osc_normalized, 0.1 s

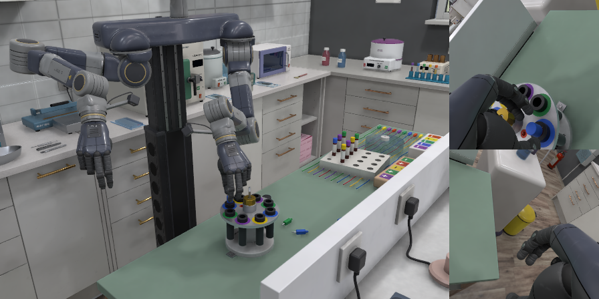R 379 -440 246, 0 0 -100, 92 -39 0, 45, tips 15 17 124, 24 77 125, 7 77 126, -10 40 66, -21 39 60. L 490 -144 149, 2 0 -100, -96 26 -2, 29, tips 15 -25 124, 24 -69 125, 7 -69 125, -10 -42 61, -22 -39 56. Base. Camera 1278 -729 677, -75 54 -38, 59 80 -2

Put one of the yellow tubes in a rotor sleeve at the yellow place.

[0.000, 0.000, 0.000, 0.000, 0.000, 0.000, 0.05, 0.000, 0.000, 0.000, 0.000, 0.000, 0.000, 0.000, 0.000, 0.000, 0.000, 0.000, 0.000, 0.000, 0.000, 0.000, 0.004, 0.077, 0.098, -0.001, 0.008, 0.002, 0.39, 0.000, 0.000, 0.000, 0.000, 0.000, 0.000, 0.000, 0.000, 0.000, 0.000, 0.000, 0.000, 0.000, 0.000, 0.000, 0.000, 0.000, 0.000]
